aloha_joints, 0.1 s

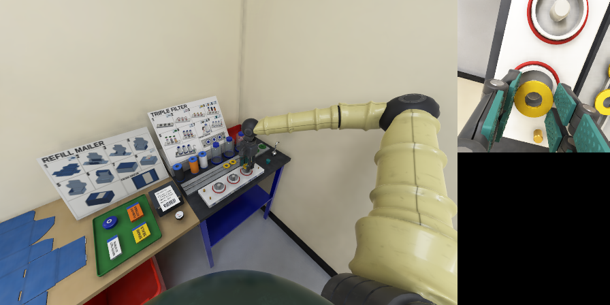R joints 115 54 53 111 98 70 -60, 692 -293 884, 0 0 -100, 93 37 0, 39. Torso joints 605. Base. Head -16 39. Camera 133 -25 1464, 75 -22 -63, -28 -96 0
[2.012, 0.938, 0.928, 1.941, 1.716, 1.222, -1.052, 0.35, 0.605, 0.000, 0.000, 0.000, -0.286, 0.679]

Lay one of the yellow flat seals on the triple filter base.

[2.003, 0.934, 0.924, 1.938, 1.710, 1.213, -1.051, 0.31, 0.604, 0.000, 0.000, 0.000, -0.286, 0.679]
